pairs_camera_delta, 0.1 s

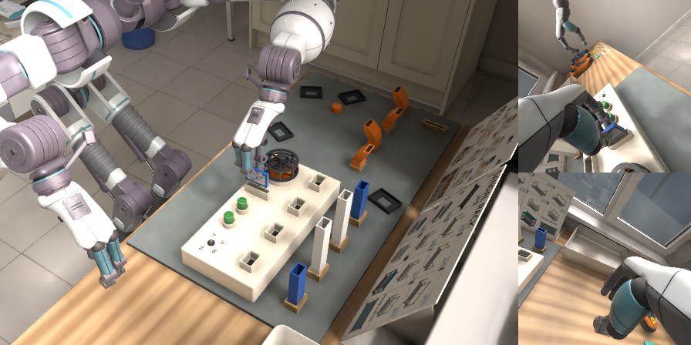R -289 165 1057, -2 73 68, 67 51 -54, 45, tips 22 26 153, 30 90 155, 6 91 155. L -6 -8 1367, 14 79 60, 55 -56 62, 2, tips 22 -47 152, 34 -70 154, 10 -69 154. Base. Camera 1077, 1 -73 -68

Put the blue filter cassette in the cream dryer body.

R: position x=+0 y=+0 z=+0 grip=+1 thumb thumb_x=+0 thumb_y=+0 thumb_z=+0 index index_x=+0 index_y=+0 index_z=+0 | L: position x=+0 y=+1 z=+1 rotation rx=-0.2 ry=+0.4 rz=+1.0 grip=-2 thumb thumb_x=+3 thumb_y=-21 thumb_z=-8 index index_x=-2 index_y=+10 index_z=-4 middle middle_x=-2 middle_y=+11 middle_z=-5 | base forward=+0 left=+0 turn_left=+0.0
